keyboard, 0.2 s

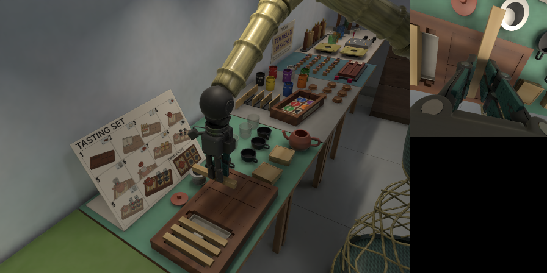R 14 586 685, 0 100 1, 58 -1 82, 18. Camera 1460, -2 56 83, 100 4 0

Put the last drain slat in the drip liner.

> a8 f1 s54 x6
